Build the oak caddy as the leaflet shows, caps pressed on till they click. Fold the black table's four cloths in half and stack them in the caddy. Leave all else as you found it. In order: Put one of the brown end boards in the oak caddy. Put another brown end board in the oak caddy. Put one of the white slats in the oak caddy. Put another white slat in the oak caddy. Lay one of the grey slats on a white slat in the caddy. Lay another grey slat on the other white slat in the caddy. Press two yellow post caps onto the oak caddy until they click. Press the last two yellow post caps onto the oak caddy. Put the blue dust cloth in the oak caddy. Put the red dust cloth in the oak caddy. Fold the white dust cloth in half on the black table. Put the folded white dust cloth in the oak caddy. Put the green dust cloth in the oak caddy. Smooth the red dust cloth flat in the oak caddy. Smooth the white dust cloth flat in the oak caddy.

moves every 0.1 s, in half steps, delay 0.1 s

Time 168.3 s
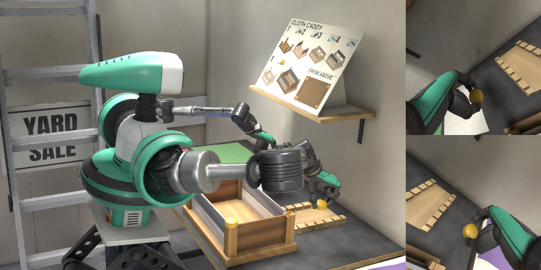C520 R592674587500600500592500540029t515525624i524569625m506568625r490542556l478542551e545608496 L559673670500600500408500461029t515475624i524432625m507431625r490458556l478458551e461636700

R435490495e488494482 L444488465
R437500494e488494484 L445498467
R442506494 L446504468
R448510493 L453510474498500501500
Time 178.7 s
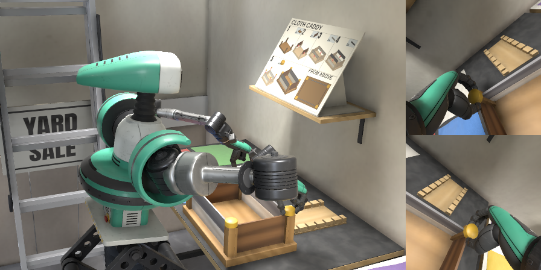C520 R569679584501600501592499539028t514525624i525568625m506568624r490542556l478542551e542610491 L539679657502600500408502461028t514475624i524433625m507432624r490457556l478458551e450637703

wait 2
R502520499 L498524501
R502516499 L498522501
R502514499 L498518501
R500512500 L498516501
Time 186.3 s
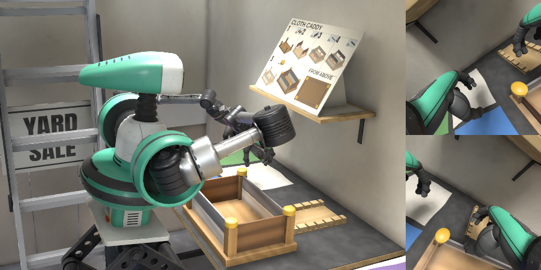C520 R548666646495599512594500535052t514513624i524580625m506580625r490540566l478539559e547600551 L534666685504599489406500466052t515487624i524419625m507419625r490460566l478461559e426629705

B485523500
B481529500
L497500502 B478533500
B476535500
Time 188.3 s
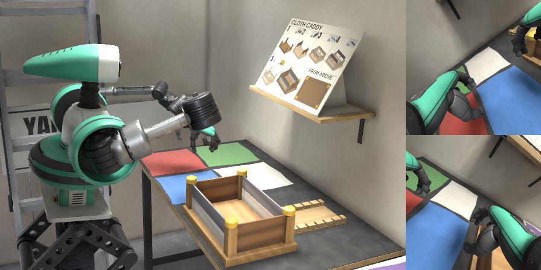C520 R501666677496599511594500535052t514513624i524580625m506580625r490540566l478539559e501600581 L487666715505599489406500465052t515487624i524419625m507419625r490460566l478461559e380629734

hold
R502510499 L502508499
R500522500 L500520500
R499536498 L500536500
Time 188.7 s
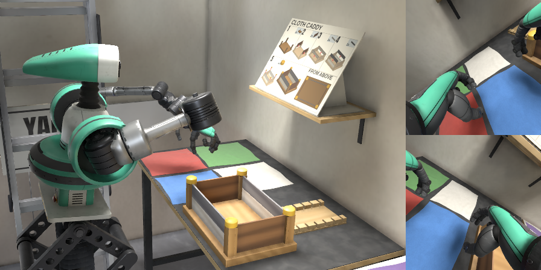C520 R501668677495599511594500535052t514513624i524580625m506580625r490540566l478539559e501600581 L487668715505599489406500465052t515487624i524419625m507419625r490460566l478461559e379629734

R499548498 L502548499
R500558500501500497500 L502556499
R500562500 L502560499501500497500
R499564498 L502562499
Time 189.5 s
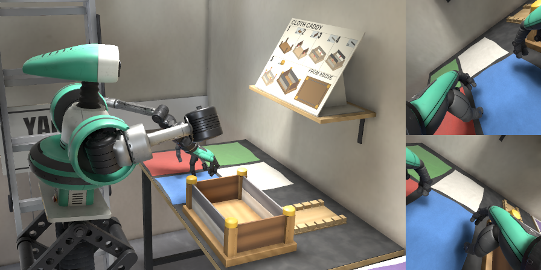C520 R501693676497599512594499535052t514513624i524580625m506580625r490540566l478539559e502611585 L488692715506599489406501465052t515487624i524419625m507419625r490460566l478461559e380634734

R501564497 L502562499501500497500
R499554498 L502554499
R499544498e499532507 L499542498
R499530498502502499500e501534502 L500530500
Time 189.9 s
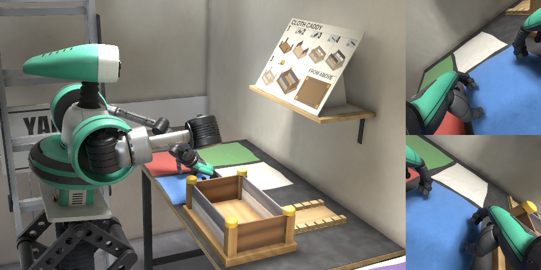C520 R501706676497599512594498535052t514513624i524580625m506580625r490540566l478539559e502619589 L489705715507599489406502465052t515487624i524419625m507419625r490460566l478461559e382638734

R500520500e503530496 L500518500
R500510500e503518496 L500508500
L500502500
hold
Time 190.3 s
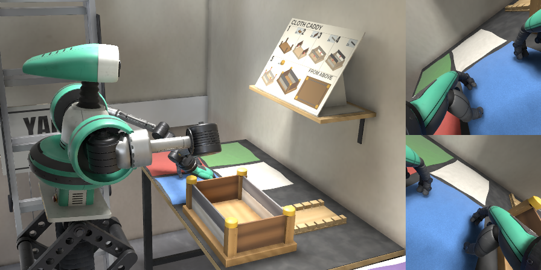C520 R501710676498599513594498534052t514513624i524580625m506580625r490540566l478539559e503625588 L489709715507599489406503465052t515487624i524419625m507419625r490460566l478461559e383640733

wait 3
R500502500 L500502500
L500504500
R500504500 L499506498
R500504500 L499504498
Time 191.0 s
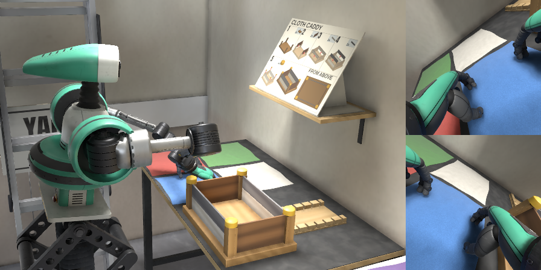C520 R501710676498599513594498534052t514513624i524580625m506580625r490540566l478539559e503625588 L489709715507599489406503465052t515487624i524419625m507419625r490460566l478461559e383640733

R500504500 L500504500
R500504500 L500504500
R500506500 L499506498
R498504501 L501506497
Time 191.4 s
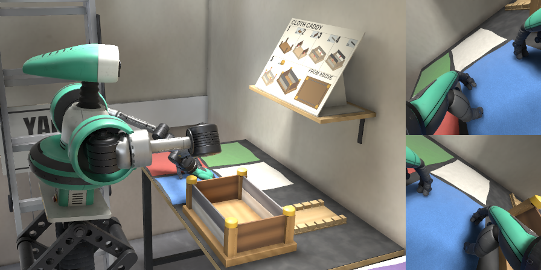C520 R501711676498599513594498534052t514513624i524580625m506580625r490540566l478539559e503626589 L489710715507599489406503465052t515487624i524419625m507419625r490460566l478461559e383640733

R498506501
Rt501500501 Lm500501500
Lt501500501
hold
R500506500t502499500
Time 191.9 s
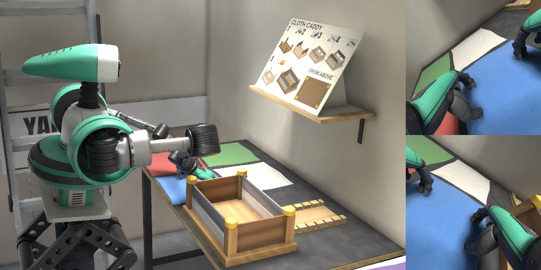C520 R501711676498599513594498534051t514514624i524580625m506580625r490540566l478539559e503626589 L489710715507599490406503465052t514487624i524419625m506420625r490460566l478461559e383641733

Rt502499500 Lt502500500
hold
R500506500498500501500t502499501 L500506500498500501500
Rt503499501 L500506500499500503500
R500504500499500503500 L500506500498500505500t502500500
R500506500497498504500
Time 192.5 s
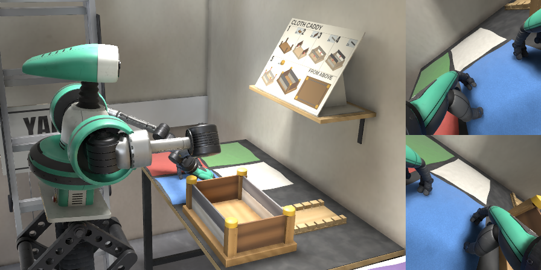C520 R501711676497599512594499534051t514514625i524580625m507580625r490540566l478539559e503626589 L489710715506599489406502465052t514487624i524419625m507420625r490460566l478461559e384641733

Rt502498500 Lm500500501
Rm499501501 Lt499500500
L499508498499502503500
Lm499499501
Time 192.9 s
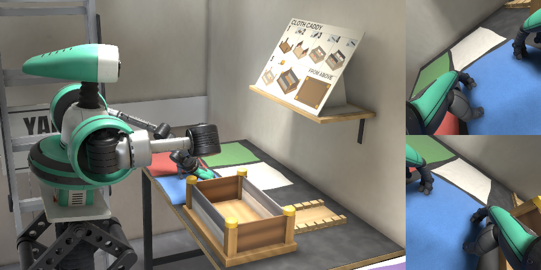C520 R501712676496599511594500535052t516513625i524580625m507580624r490540566l478539559e503626589 L489710715505599489406500465052t516487624i524419625m507420625r490460566l478461559e384641733

Rt499501499
Rm500501502
L497508499
Rt499500500
R500508500 Lm500499501
hold
Rt500503500i500497500m500498500 Lt500497500i500503500m500502501
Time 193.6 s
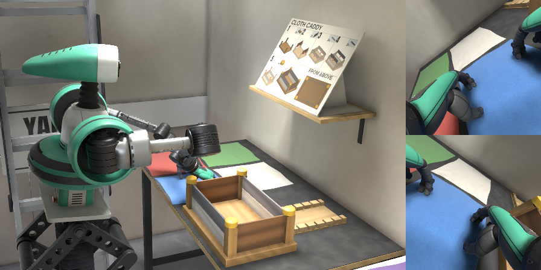C520 R502711677496599511594500535052t515513624i524580625m506579625r490540566l478539559e503626589 L489710715504599489406500466052t515487624i524419625m506420625r490460566l478461559e384641733

R499508498501500502500t500505500i500495500m500495500 L497508499498498501500t500495500i500505500m500504500
R497506499i500495500 L497508499500498500500t500495500i500505500m500505500
Rt500504500i500495500m500495500 Lt500496500i500505500
Rt500504500i500495500m500499500 Lt500496500i500505500
Rt500504500i500495500m500500499 Li500505500m500500501
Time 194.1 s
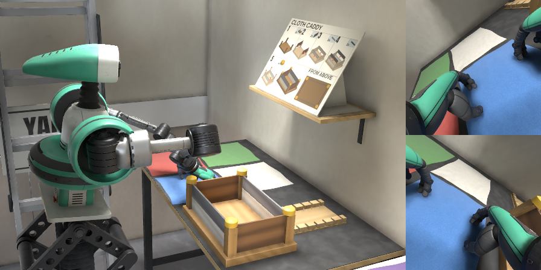C520 R502711677497599512594499535044t515518624i524575625m506578625r490540566l478539559e503626589 L489710715505599490406501465046t515484625i524425625m506421625r490460566l478461559e384641733

Rt500504500i500495500m499500500 Lt500495500i500505500
R497506499i500495500 Lt500495500i500505500
R498506501500500500500t500504500i500495500m500500501 Lt500495500i500505500
R500508500t500504500i500495500 Lt500495500i500505500
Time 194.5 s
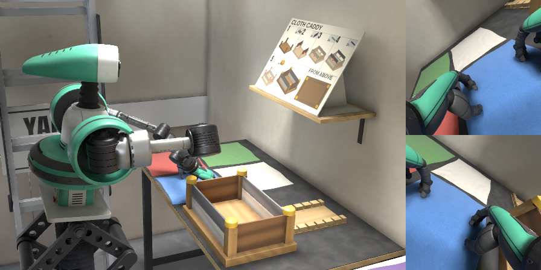C520 R501711677496599512594499535038t515521624i524569625m506580625r490540566l478539559e503626589 L489710715505599490406501465039t515480625i524431625m506420625r490460566l478461559e384641733

Ri500495500 Lt500495500i500505500m500501500
Rt500505500i500495500 Lt500494500i500505500m500501500
R500506500i500495500 L500508500t500494500i500505500m500501500
Rt500505500i500495500 Lt500493499i500505500
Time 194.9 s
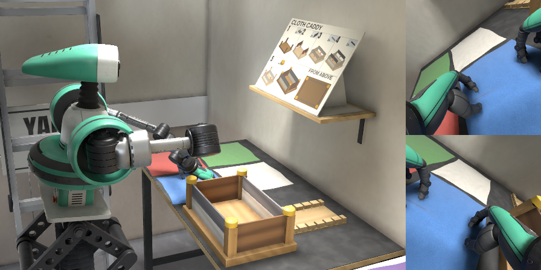C520 R501711676497599512594499535034t515522625i524562625m506580625r490540566l478539559e503626589 L489710715505599490406501465033t515477625i524438625m506419625r490460566l478461559e384641733

Rt500506500i500495500 Lt500497499i500505500m500501500
Ri500495500 L500508500i500505500
Rt500507500i500494500 Li500505500
Rt500502499i500494500 Li500506500
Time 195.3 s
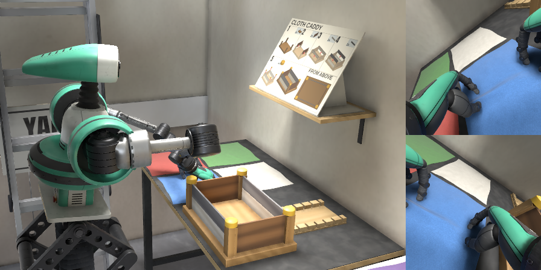C520 R501711676497599512594499535029t515525625i524556626m506580626r490540566l478539559e503626589 L489710715505599489406501465027t515474625i524444626m506419625r490460566l478461559e384641733

Ri499494500 Li500506500
Ri499494499 Li500506499
Rt500512498m500496499 L499508498t500493499i499504499m500503500
Rt502527492i497491495m500489497r500500497l501501498 Lt502477493i497510495m500511498r500500498l501499498
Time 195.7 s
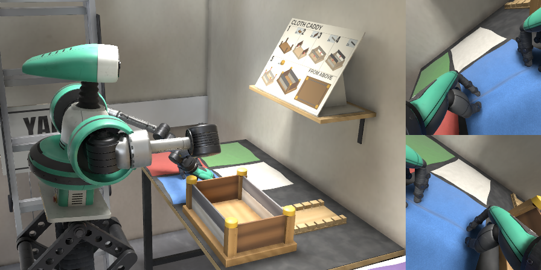C520 R501711676497599512594499535025t515525625i524549625m506580625r490540566l478539559e503626589 L489710715505599489406501465024t515474624i524450626m506420625r490460566l478461559e384641733

Rt504538484i495486492m499482495 Lt504463485i495515492m499519495r500500497
Rt504533483i495485492m499481495r500500497l501501497 Lt504465483i495516491m499521494l501499497
Ri495483492r500500497 Li493518491m499514496r500500497
Rt506516492i495486493m500493499l500500498 Lt506473486i493520490m500507499r500500497l500500498
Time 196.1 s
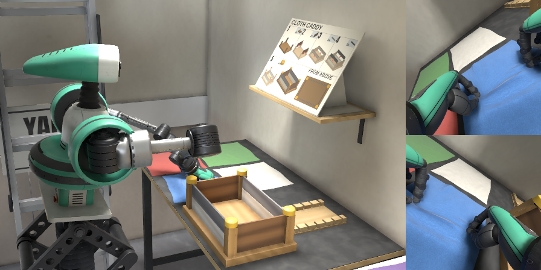C520 R501712677496599512594499535000t513552616i523544623m506564621r490540563l479540557e503626589 L489711715505599489406501465000t513459621i523452625m506436621r490460563l479460557e384641733

R500502500t506515492i495486492m500494498r500500497l500500498 Lt507475487r500500497l500500498
Rt506517491m500494498l500500498 Lt507477488i492519490m500507499r500500497l500500498
Rt507518490m500493498r500501497l500501498 Lt507476487m500509497r500500497l500499498
Rr500501497l500501498 Lt507476487l500499498
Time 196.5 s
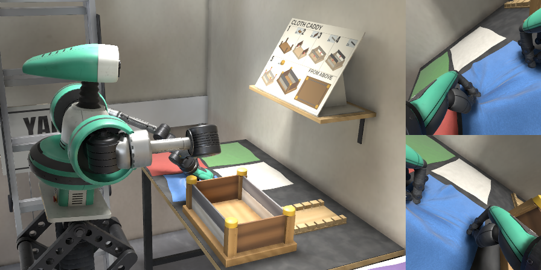C520 R501712677496599512594499535000t513553617i522542623m506561621r490540560l478540554e503626589 L489711715505599489406501465000t513452619i525453625m506438622r490460560l479460554e384641733

Rl500501498 Lt507475486m500510496r500499498l500499498
Rt507519489m500493497r500501498l500501498 Ll500499498
R499502498 Lr499499498
R499496498r500501499 L501496502r499499499
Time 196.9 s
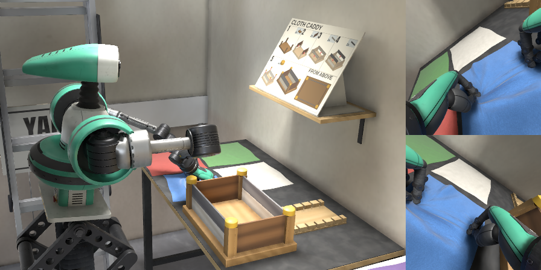C520 R501712677497599512594499535000t513554617i522543623m506561622r490541557l478542551e503626589 L489711715505599489406501465000t513452620i524453625m506438622r490459557l478459551e384641733

R500486500r500501499 L501486502
R502472499 L501472502r500498499
R502460499r500501499 L498460501
R502454499 L498452501
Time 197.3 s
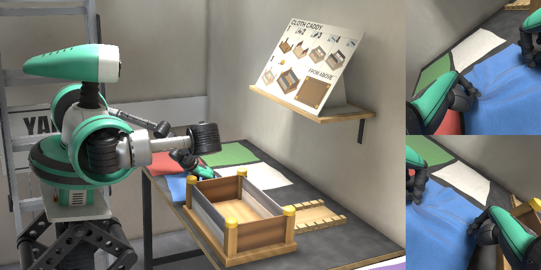C520 R501708677496599512594499535000t513554617i522543623m506560622r490542556l478542551e503624588 L489707715505599489406500465000t513452620i525452625m506438622r490457556l478458551e384640734

R499450498 L499450503
R500450500 L501450502
R502450499 L501448502
R502448499 L501448502
